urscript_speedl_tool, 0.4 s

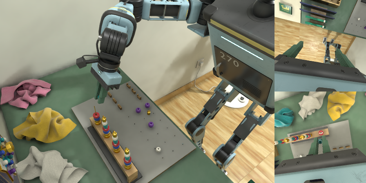R -129 537 493, -29 93 -21, -57 1 82, 14. L 391 391 252, 0 100 0, -57 0 82, 110. Base. Camera 743, 0 72 70, 100 0 0

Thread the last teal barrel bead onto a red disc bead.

speedl(in_tool([0.045, 0.004, 0.033, 0.00, 0.00, 0.00]), a=5) # right
rq_move(245) # right
speedl(in_tool([0.000, 0.000, 0.000, 0.00, 0.00, 0.00]), a=5) # left
rq_move(0) # left
set_base([0.000, 0.000, 0.000])
